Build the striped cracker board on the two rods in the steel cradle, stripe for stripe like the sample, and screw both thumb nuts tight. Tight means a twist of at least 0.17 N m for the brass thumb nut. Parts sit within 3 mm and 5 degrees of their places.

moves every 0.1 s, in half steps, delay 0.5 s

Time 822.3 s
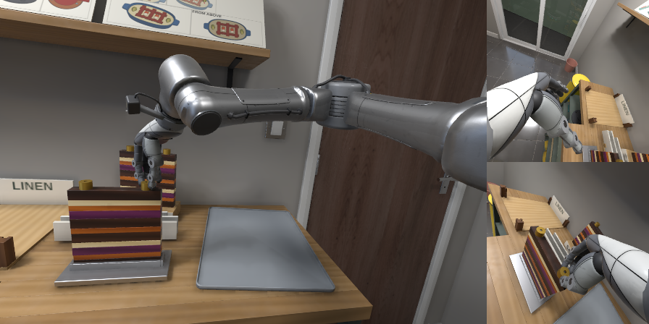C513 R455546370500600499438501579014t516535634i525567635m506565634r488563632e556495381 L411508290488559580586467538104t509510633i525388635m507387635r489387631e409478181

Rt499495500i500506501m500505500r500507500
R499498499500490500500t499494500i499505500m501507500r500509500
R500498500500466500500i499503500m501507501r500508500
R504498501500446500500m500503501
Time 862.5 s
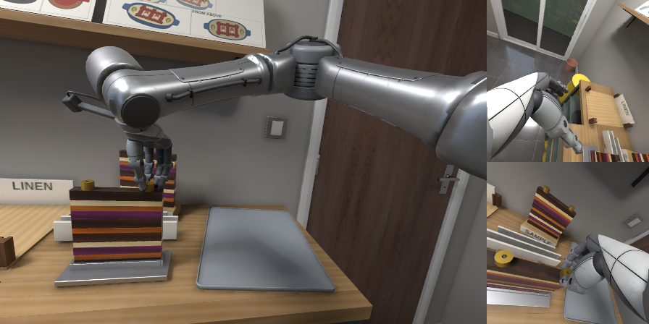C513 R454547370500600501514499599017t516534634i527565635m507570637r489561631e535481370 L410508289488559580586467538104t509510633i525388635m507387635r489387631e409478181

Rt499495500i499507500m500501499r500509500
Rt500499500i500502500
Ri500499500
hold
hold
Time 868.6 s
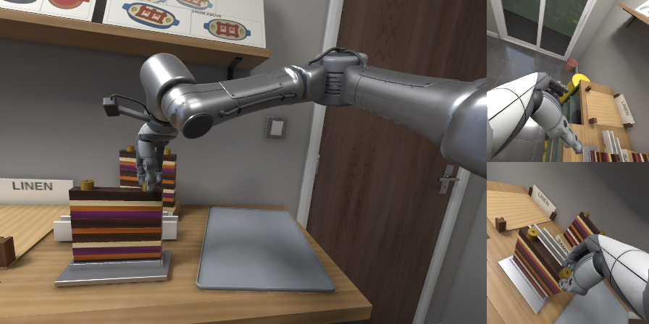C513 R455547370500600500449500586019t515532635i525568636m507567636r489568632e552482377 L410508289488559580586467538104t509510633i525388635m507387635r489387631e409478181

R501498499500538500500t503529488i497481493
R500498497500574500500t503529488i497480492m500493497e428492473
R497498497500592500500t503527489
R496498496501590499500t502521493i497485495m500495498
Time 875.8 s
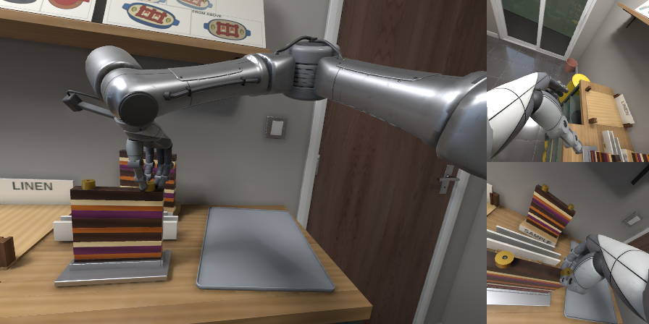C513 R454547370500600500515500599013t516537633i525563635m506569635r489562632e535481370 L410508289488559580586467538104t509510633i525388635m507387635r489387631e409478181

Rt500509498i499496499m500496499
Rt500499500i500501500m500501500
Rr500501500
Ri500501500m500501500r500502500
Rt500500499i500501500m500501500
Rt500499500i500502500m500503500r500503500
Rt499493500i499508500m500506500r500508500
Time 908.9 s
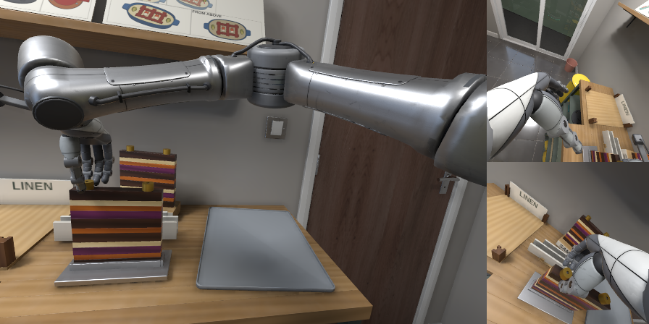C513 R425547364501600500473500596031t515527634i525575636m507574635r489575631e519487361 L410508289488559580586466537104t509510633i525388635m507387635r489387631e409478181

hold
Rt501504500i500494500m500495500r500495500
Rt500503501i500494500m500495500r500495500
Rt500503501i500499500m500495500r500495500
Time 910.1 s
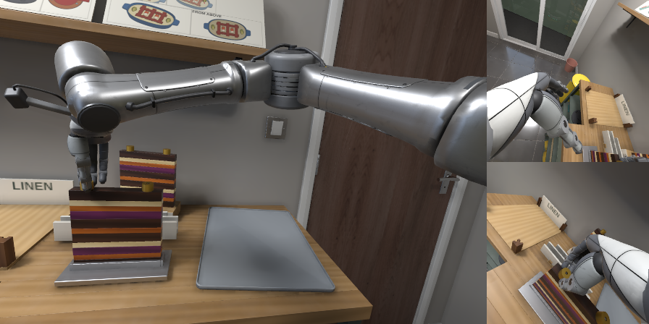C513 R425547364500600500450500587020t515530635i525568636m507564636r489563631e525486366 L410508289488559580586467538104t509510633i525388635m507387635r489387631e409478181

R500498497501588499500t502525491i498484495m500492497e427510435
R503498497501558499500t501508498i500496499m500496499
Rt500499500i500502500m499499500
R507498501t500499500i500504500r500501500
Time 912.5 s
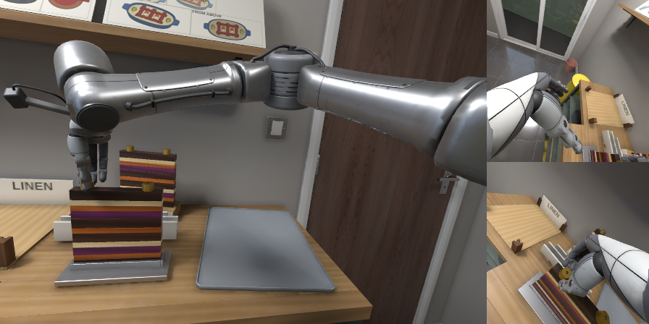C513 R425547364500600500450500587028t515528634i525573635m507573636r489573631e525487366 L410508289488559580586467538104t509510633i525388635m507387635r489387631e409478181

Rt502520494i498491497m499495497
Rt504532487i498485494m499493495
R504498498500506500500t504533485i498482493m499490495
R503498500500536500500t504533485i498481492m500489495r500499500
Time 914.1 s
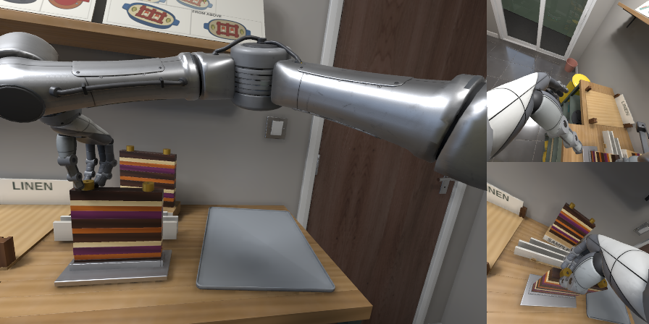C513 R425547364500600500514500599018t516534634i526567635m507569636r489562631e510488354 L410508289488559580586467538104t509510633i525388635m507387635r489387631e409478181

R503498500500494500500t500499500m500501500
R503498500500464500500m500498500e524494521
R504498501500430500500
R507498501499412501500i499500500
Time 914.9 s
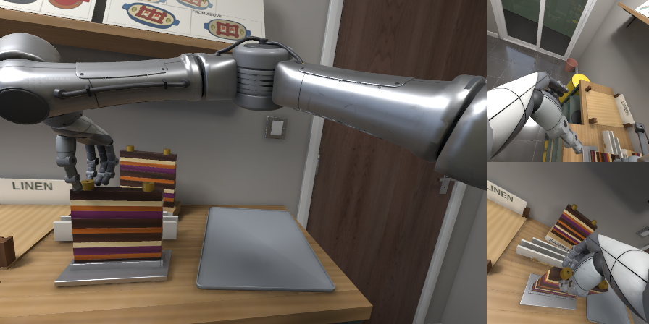C513 R424547364501600500497500600029t515528634i525572635m507574635r489573631e515487358 L410508289488559580586466537104t509510633i525388635m507387635r489387631e409478181

Rt500501500i500499500r500498500
Rt501504500i500495500m500496500r500495500
Rr500495500
Rt501504500i500495500m500496500r500495500
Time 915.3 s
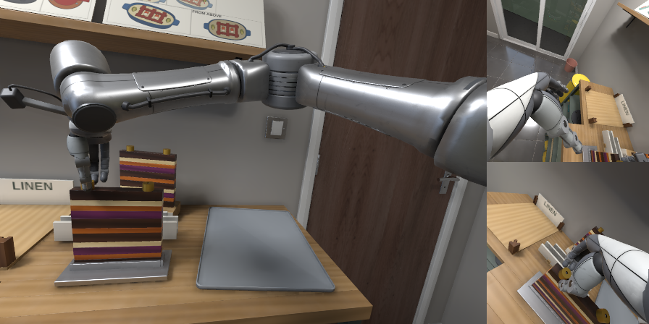C513 R425547364500600501451499587028t515528634i525572635m507573635r489573631e525486365 L411508290488559580587467537104t509510633i525388635m507387635r489387631e409478181

Rt501503500i500495500m500496500r500495500
Rt501503500i500499500m500496500r500495500
Rt500499500m500496500r500495500
Rt500501500i500497499m500501500
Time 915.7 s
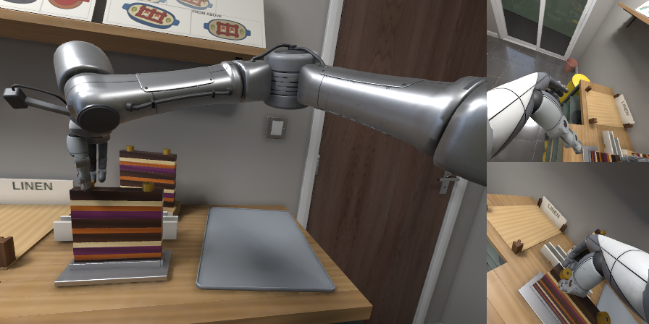C513 R425547364500600500450499586026t515529634i525571635m507572635r489571631e525486366 L410508289488559580586466538104t509510633i525388635m507387635r489387631e409478181

Rt501513496i499490497m500498499r500498500
Rt502524492i498486495m499495498
R504500498500506500500t502524491i498486495m499494497
R503498500500538500500t502522492i498486495m500494497
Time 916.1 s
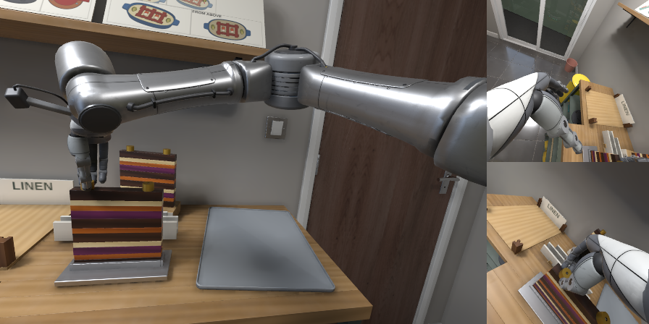C513 R425547364500600500450499587018t516532634i525567636m507567635r489564631e525486366 L410508289488559580586467537104t509510633i525388635m507387635r489387631e409478181

R501498499499572499500t502523492i498484495m500493498
R500498497499588499500t502526490i497483493m500493497e423506439
R500498497501586499500t503530488i497482493m499491496
R504498498501556499500t503530487m499489495
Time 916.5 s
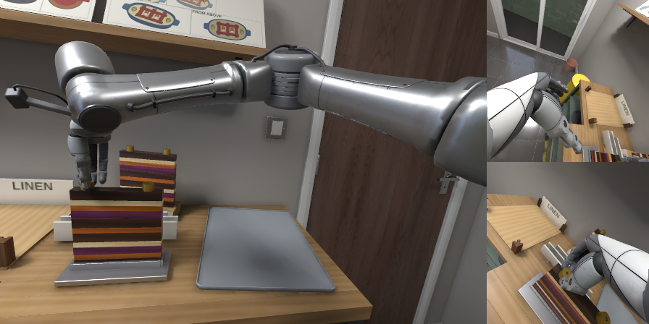C513 R425547364500600500450500587015t516534634i525566635m506566635r489561631e525486366 L410508289488559580586467538104t509510633i525388635m507387635r489387631e409478181

R508498500501524499500t503529488m499487495
Rt503529488i497486495
Rt502529487i497486494
Rt502529487
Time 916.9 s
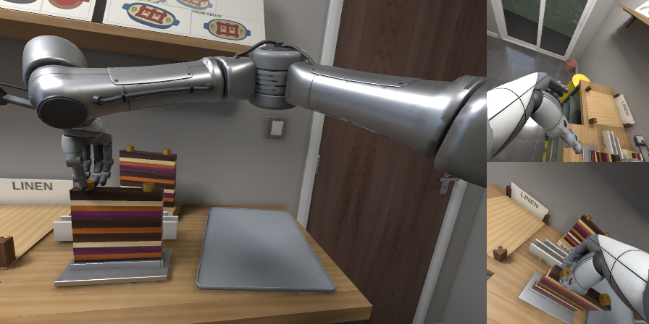C513 R424547364500600499489501599014t516535633i525563635m507567635r489561631e516487359 L410508289488559580586467538104t509510633i525388635m507387635r489387631e409478181

R503498500500500500500t502529488
Rt502528488m501486494
Rt502528488
Rt502528488
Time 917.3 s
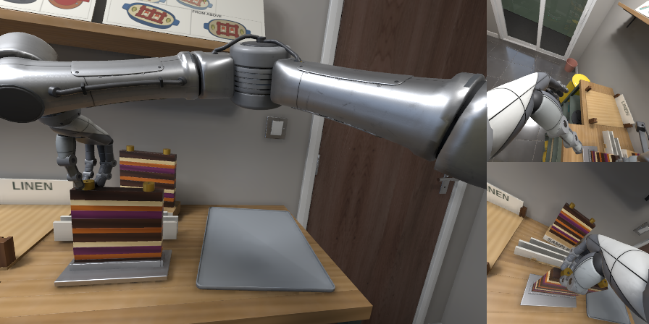C513 R424547364500600500514500599013t516536633i526562635m505569635r489561631e510488353 L410508289488559580586467538104t509510633i525388635m507387635r489387631e409478181

Rt502528488
Rt502528488
Rt502528488
Rt502528488
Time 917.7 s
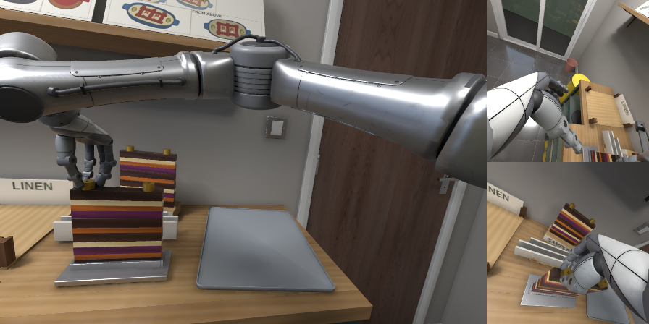C513 R424547364500600500514500599012t516537633i526562635m506569635r489561631e510488353 L410508289488559580586467538104t509510633i525388635m507387635r489387631e409478181

Rt501524491i497488495m499487495
Rt500510497i498495498m500495498
Rt500499500i500501500m501500500
Rm500501500r500501500
Ri500501500r500502500
Rt500500499m500501500
Rt500499500i500502500m500502500r500503500
Rt499494500i500507500m500506500r500507500
Rt499493501i500510500r500510500
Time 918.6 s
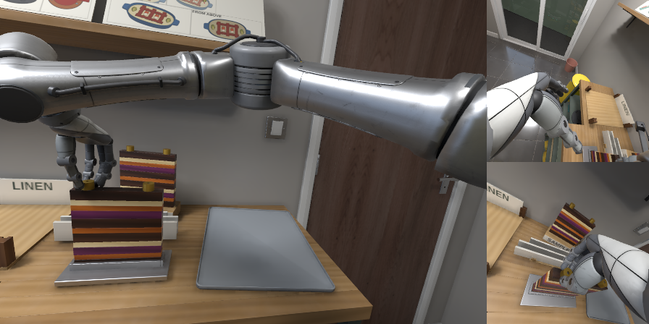C513 R424547364500600500514500599016t516535634i526564635m507570636r489561631e510488353 L410508289488559580586467538104t509510633i525388635m507387635r489387631e409478181

Ri498508500m500503499r500509500
Rt500498500m500499499
Ri499500500
Rr500501500
hold
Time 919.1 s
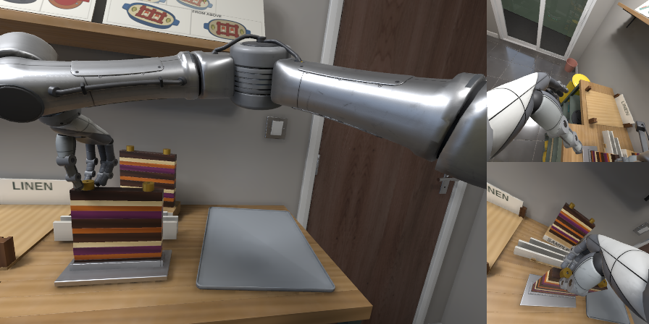C513 R424547364500600500514500599027t515529634i527571635m507575636r489569631e510488353 L410508289488559580586467537104t509510633i525388635m507387635r489387631e409478181

hold
R506500500500472500500
R507500501500442500500
R509500502499428501500
R509498502499432501500e552498544
R506498500499456501500
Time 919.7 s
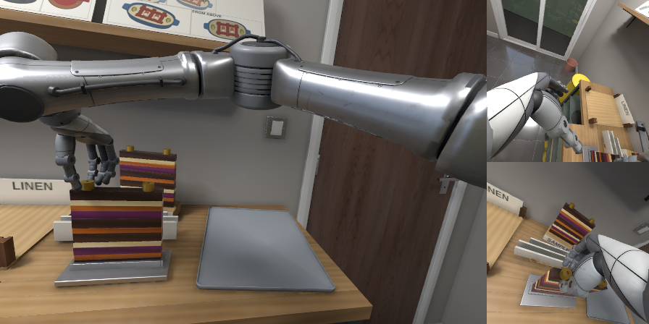C513 R424547364500600500514500599030t515528634i525574635m507575635r489575631e510488353 L410508289488559580586467538104t509510633i525388635m507387635r489387631e409478181

hold
R501500499499496501500
R503498500m500499500r500498500
Rt500503500i500496500m500496500r500495500
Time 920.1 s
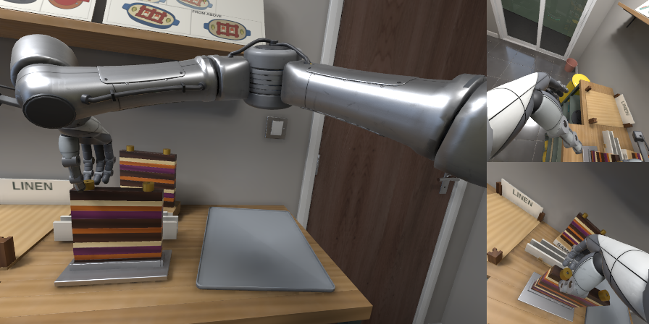C513 R425547364501600500476500597030t515528634i525574635m507575635r489575631e520487362 L410508289488559580586467537104t509510633i525388635m507387635r489387631e409478181

Rr500495500
Ri500496500m500496500r500495500
Rt500502500i500496500m500496500r500495500
Rt500502500i500496500m500496500r500495500
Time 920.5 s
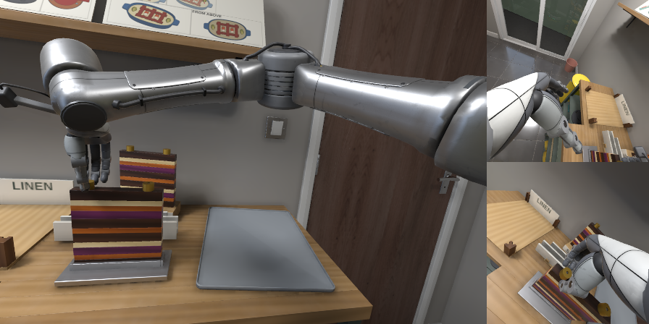C513 R425547364500600500463500593030t515528634i525574635m507575635r489575631e522487364 L410508289488559580586466538104t509510633i525388635m507387635r489387631e409478181

Rt500503500i500496500m500496500r500495500
Ri500496500m500496500r500495500
Rt500499500i499500500m499500500r500497500
Rt501511497i499494498m499498499r500499500
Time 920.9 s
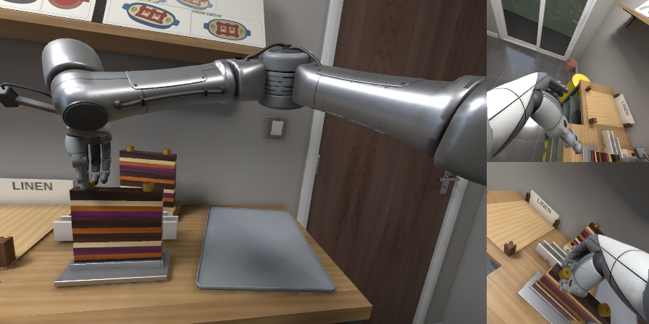C513 R425547364500600500463500593023t515530634i525570635m507570635r489569631e522487364 L410508289488559580586467537104t509510633i525388635m507387635r489387631e409478181

Rt502524492i498488495m499495497
Rt503532487i498482493m500491496
R503498500500508500500t503529488
R503498500500542500500t503529488i497481493m500490496r500499500
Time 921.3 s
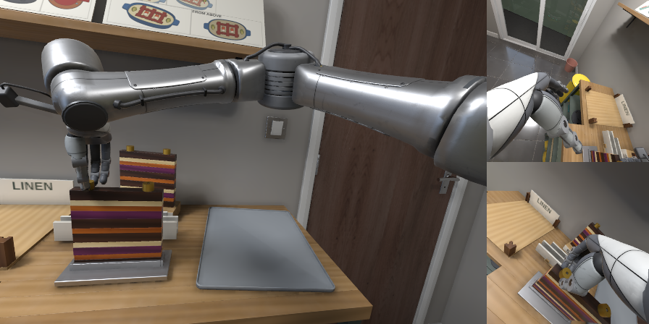C513 R425547364500600500463500593018t515532634i525566636m507566635r489562632e522487364 L410508289488559580586467538104t509510633i525388635m507387635r489387631e409478181

R501498499500574500500t501522492i497485495m500492497
R503498497501560499500t501521493i497486495
R504498498501526499500t502524491i497487495m500490496
Rt502528489i497487495m499488496
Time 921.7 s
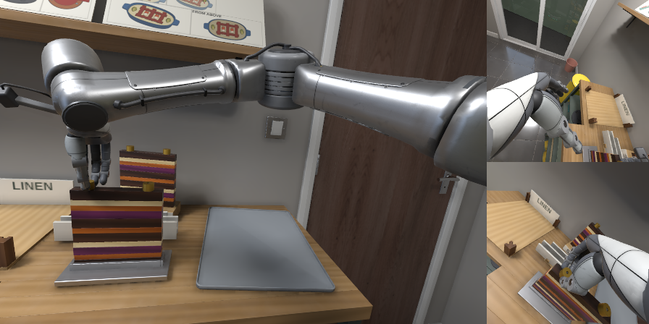C513 R425547364500600500463500593015t516535633i526566635m506566635r489562632e522487364 L410508289488559580586467538104t509510633i525388635m507387635r489387631e409478181

Rt502529488i497486494m499487495
Rt502529488
R503498500t502528488
Rt502528488
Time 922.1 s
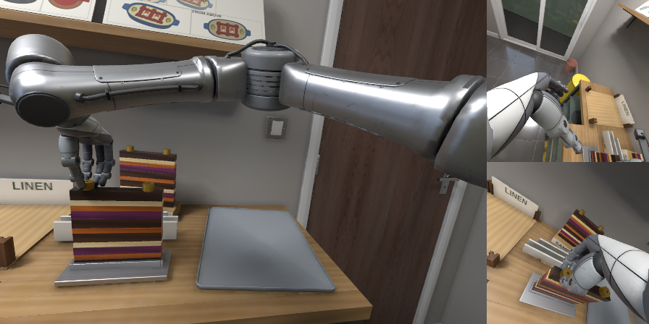C513 R424547364500600500499500600014t516535633i526563634m507567635r489561632e513488357 L410508289488559580586466538104t509510633i525388635m507387635r489387631e409478181

Rt502528488
Rt502528488
R506498500500500500500t502528488
Rt502528488
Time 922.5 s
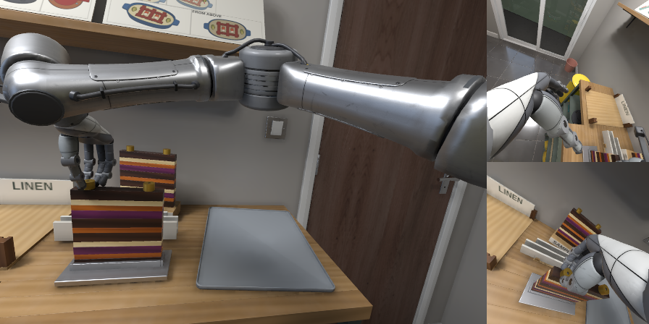C513 R425547364500600500500500600013t516536633i525563635m506568635r489561632e513488357 L410508289488559580586467538104t509510633i525388635m507387635r489387631e409478181

Rt501528488
Rt501528488
Rt501526490i497486495
Rt500513496i499493498m500494498
Rt500500499i501500500m500499500
Rt500499500i500501500m500501500r500501500
hold
Ri499501500m500501500r500502500
Rt500500499i500501500m500502500r500503500
R503498500t499496500i500506500m500505500r500506500
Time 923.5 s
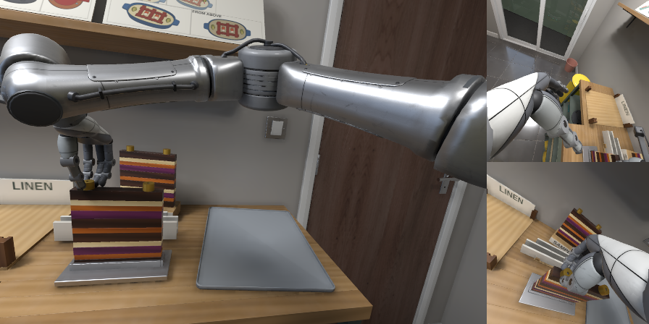C513 R424547364500600500499500600014t516535633i525563635m506568635r489561632e513488357 L410508289488559580586467538104t509510633i525388635m507387635r489387631e409478181

Rt499493500i500509499m500505499r500510500
Rt499495501i499508500m500503500r500510500
Ri500504500m500501500
hold
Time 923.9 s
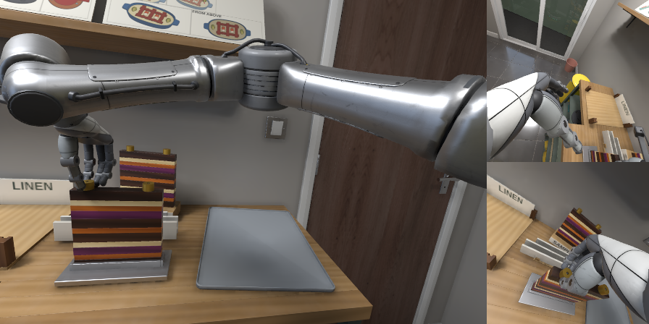C513 R425547364500600500500500600018t516533633i525566635m507570636r489563631e513488357 L410508289488559580586467537104t509510633i525388635m507387635r489387631e409478181

hold
R506476500500492500500t500498500i500502500m500502500r500502500
R514456502500480500500
R539458508499470501500m500502500r500502500
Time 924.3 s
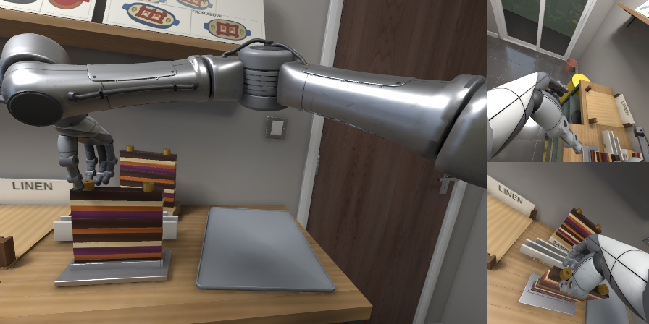C513 R425547364500600500500500600031t515527634i525575635m507574635r489574631e513488357 L410508289488559580586467537104t509510633i525388635m507387635r489387631e409478181

R564474512499466501500t500499500
R583488518500464500500
R590498519500462500500e605490559
R592502517499462499500
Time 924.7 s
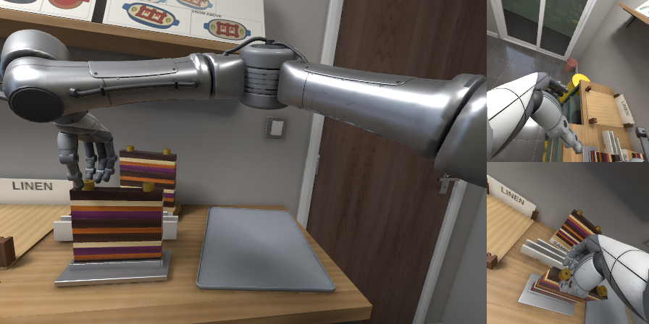C513 R425543364501600500493500600034t515526634i525576635m507576635r489576632e515486358 L410508289488559580586466537104t509510633i525388635m507387635r489387631e409478181

R586502515499464499500
R567510512499474499500
R546522509497482500500
R523532504
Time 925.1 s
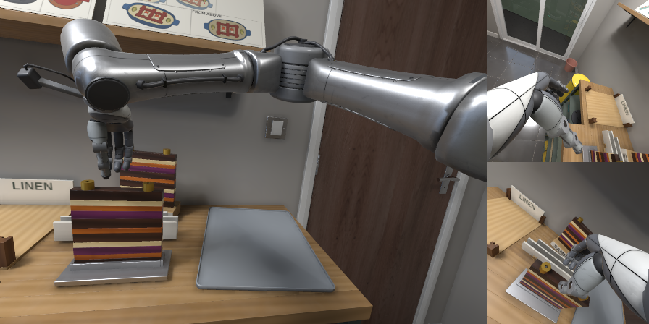C513 R440540367500600501468499595035t514525634i525576635m507577635r489577632e535482370 L410508289488559580587467537104t509510633i525388635m507387635r489387631e409478181

R509536502
R503524500
hold
hold
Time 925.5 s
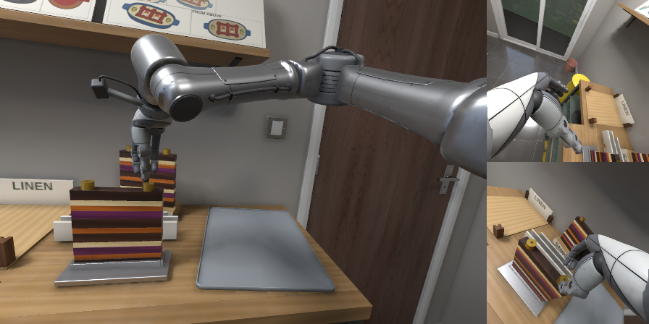C513 R454542370500600501450499586035t514525634i525576635m507577635r489577632e552483377 L411508289488559580586467537104t509510633i525388635m507387635r489387631e409478180

hold
hold
Rt500501500i500499500m500498500r500498500
R501498499t501504500i500496500m500495500r500494500
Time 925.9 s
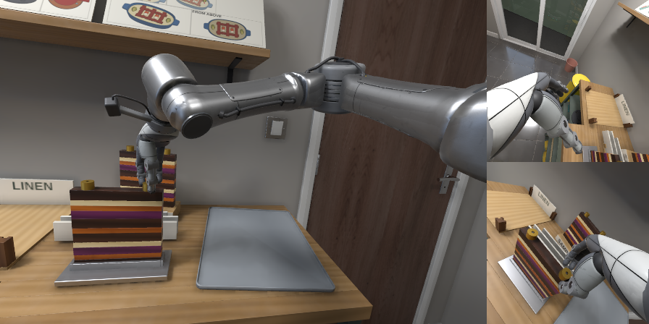C513 R454547370500600500449500586035t514525634i525576635m507577635r489577632e553486378 L410508289488559580586467538104t509510633i525388635m507387635r489387631e409478181

Rm500495500
Rt501504501i500496501m500495500r500494500
Rt500503501i500496501m500495500r500494500
Rt501504500i500495500m500495500r500494500
Rt501505500i500493500m500495500r500494500
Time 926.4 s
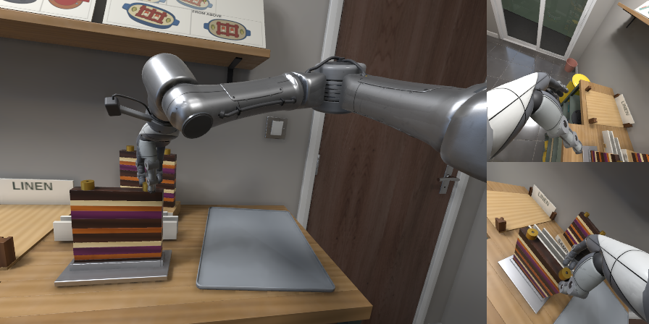C513 R455547370500600500449500586034t514526634i525576635m507576635r489576632e553486378 L410508289488559580586467538104t509510633i525388635m507387635r489387631e409478181

R503498500t501506500i500493500m500494500r500494500
Rt500500499i500494500m500499500
Rt501508498i499495498m500498499r500497500
Rt502521493i498490496m500495497
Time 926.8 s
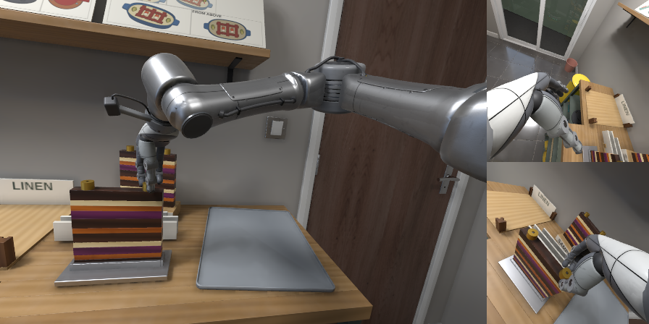C513 R454547370500600500449500586024t515530635i525572636m507570636r489569632e553486378 L410508289488559580586467538104t509510633i525388635m507387635r489387631e409478181

Rt503531488i497485493m500492496
R503498500500506500500t502524491i498487495m500493497
R503498500500538500500t502524491i498485494m499491496r500499500e460492485
R501498499501574499500t503527490i497483494m499490496
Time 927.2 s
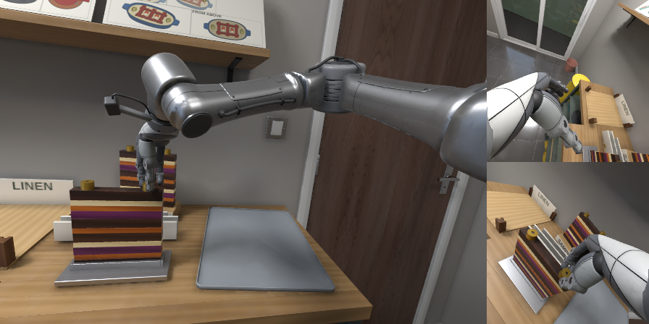C513 R454547370500600500449500586018t515532635i526566637m507566636r489561632e553486378 L410508289488559580586467538104t509510633i525388635m507387635r489387631e409478181

R500498497501594499500t503530488i496481493m499489496
R498498496501592499500t504533486i496480492m500489495e413488460
R501498499501560499500t504532486m500487494
R504498498501524499500t503532486i496484493
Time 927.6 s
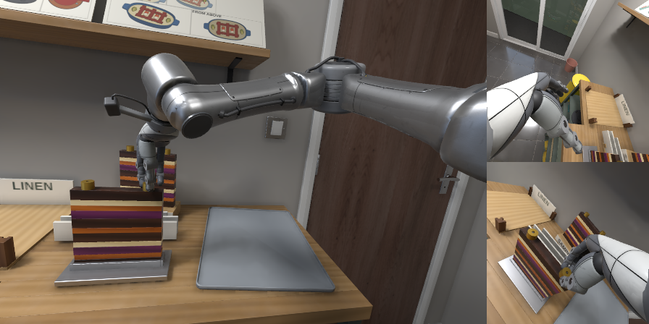C513 R455547370500600500452500588014t516535634i526566636m507566635r489560632e550486378 L410508289488559580586467538104t509510633i525388635m507387635r489387631e409478181

Rt503531487m499485494
Rt503530487
Rt503530487i497485494
R503498500500500500500t503530487
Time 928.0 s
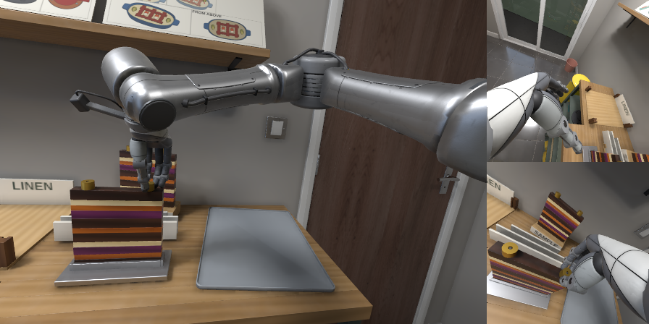C513 R454547370500600500511500599013t516536634i526563635m506567636r489560632e536483371 L410508289488559580586467538104t509510633i525388635m507387635r489387631e409478181

Rt503530487
Rt503530488
Rt502530488
R503498500500500500500t502530488
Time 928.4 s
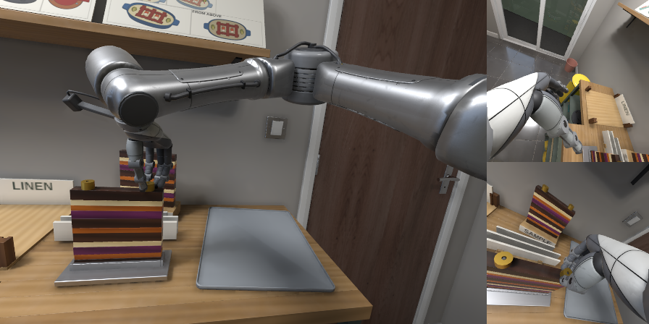C513 R454547370500600500515500599013t516536634i525563635m505567636r489560632e535483371 L410508289488559580586467538104t509510633i525388635m507387635r489387631e409478181

Rt502530488
Rt502530488
Rt502530487
Rt502526489i497486494m500486494
Rt500512496i499494498m500494498
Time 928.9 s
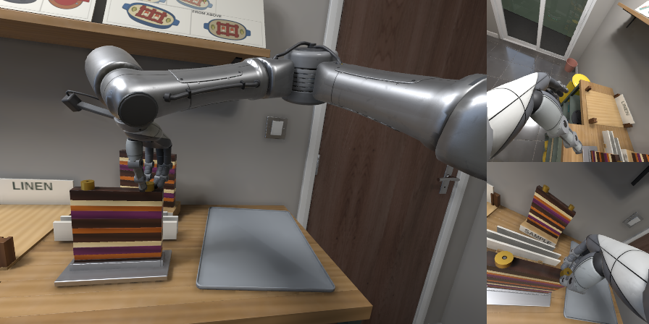C513 R454547370500600500515500599013t516536634i526563635m505567636r489560632e535483371 L410508289488559580586467538104t509510633i525388635m507387635r489387631e409478181

Rt500499500i500501500m501500500
Rm500501500r500501500
Rm500501500
Rt500500499i500501500r500502500
Rt500499500i500502500m500502500r500503500
Rt499495500i500506500m500505500r500507500
Rt499492500i500510500m501509499r500512500
Rt499494500i499508500m501507499r500509500
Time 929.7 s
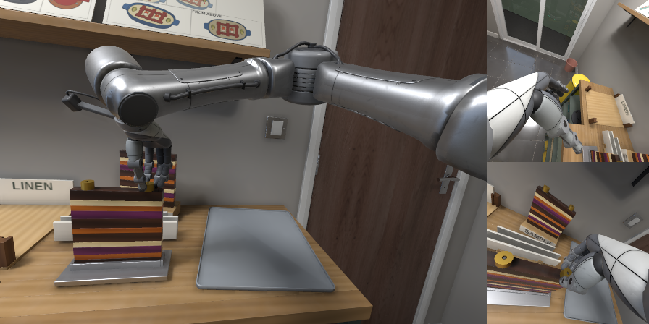C513 R454547370500600500515500599017t516534634i526565635m505569636r489560632e535483371 L410508289488559580586467538104t509510633i525388635m507387635r489387631e409478181

Ri499504500m501502499r500507500
Ri499500500m500498500
Rt500501500m500497500
Rt500501500
hold
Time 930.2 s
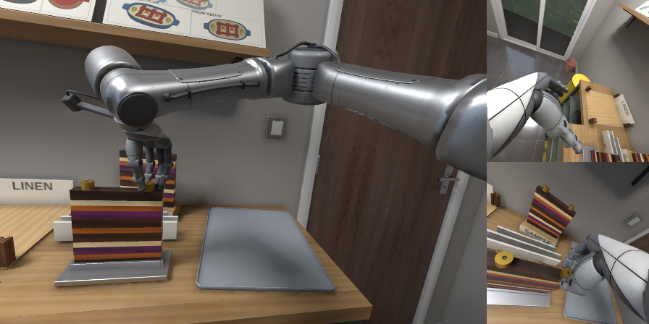C513 R454547370500600500515500599030t515528634i526573635m506576636r489570632e535483371 L410508289488559580586467538104t509510633i525388635m507387635r489387631e409478181

hold
R509470502500502500500t500497500i500503500m500503500r500503500e505466491
R517444508503502503500t499496500i500505500m500504500r500505500e519444490
R532436515509502514500i500504500e543452503
